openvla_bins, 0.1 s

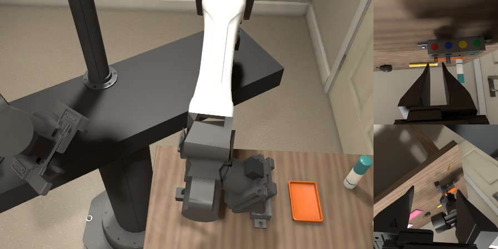R -200 42 631, 56 39 73, 49 -87 9, 75. L 140 157 719, 79 42 44, 6 -77 63, 22. Camera 708, 0 -62 -79

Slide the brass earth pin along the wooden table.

128 128 128 128 128 128 255 122 120 126 127 125 141 75
